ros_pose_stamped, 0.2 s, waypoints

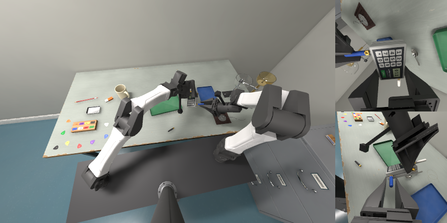R 357 -288 159, 48 63 -61, 84 -54 10, 23. L 437 -257 132, 29 -77 -57, 47 63 -62, 65. Camera 19 -12 729, 49 -9 -87, -18 -98 0
right_pose: {position: {x: 0.3572, y: -0.2878, z: 0.1585}, orientation: {x: -0.778, y: -0.449, z: -0.405, w: 0.171}}
right_gripper: {position: 0.0232}
left_pose: {position: {x: 0.4374, y: -0.2568, z: 0.1324}, orientation: {x: 0.161, y: 0.872, z: -0.397, w: 0.238}}
left_gripper: {position: 0.0645}

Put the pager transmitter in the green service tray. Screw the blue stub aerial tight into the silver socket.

right_pose: {position: {x: 0.3572, y: -0.2911, z: 0.1559}, orientation: {x: -0.668, y: -0.605, z: -0.426, w: 0.079}}
right_gripper: {position: 0.0235}
left_gripper: {position: 0.0545}
